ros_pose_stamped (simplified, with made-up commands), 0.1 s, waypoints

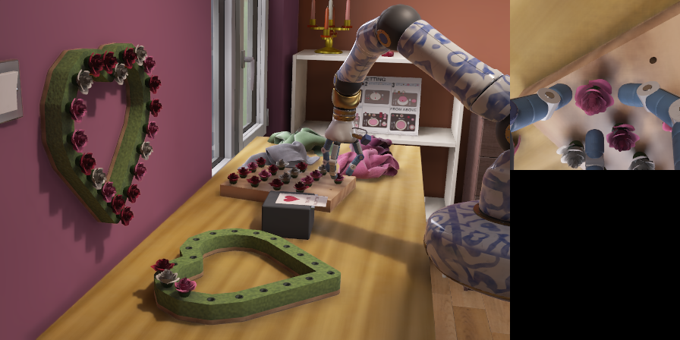R 448 -425 69, 7 -7 -100, 95 32 4, 46, tips 0 -31 147, 27 16 146, -28 16 147. Base. Camera 305 1253 529, 21 -94 -27, -97 -22 1
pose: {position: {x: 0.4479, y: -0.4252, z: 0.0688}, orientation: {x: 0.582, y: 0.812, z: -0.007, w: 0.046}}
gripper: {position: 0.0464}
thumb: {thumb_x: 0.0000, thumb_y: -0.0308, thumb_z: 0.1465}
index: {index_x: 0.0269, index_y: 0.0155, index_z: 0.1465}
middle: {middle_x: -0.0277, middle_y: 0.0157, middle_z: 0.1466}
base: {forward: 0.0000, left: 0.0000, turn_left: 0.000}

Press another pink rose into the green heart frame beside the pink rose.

pose: {position: {x: 0.4479, y: -0.4253, z: 0.0579}, orientation: {x: 0.581, y: 0.812, z: -0.008, w: 0.048}}
gripper: {position: 0.0374}
thumb: {thumb_x: 0.0000, thumb_y: -0.0253, thumb_z: 0.1465}
index: {index_x: 0.0218, index_y: 0.0125, index_z: 0.1464}
middle: {middle_x: -0.0226, middle_y: 0.0126, middle_z: 0.1465}
base: {forward: 0.0005, left: 0.0003, turn_left: 0.001}
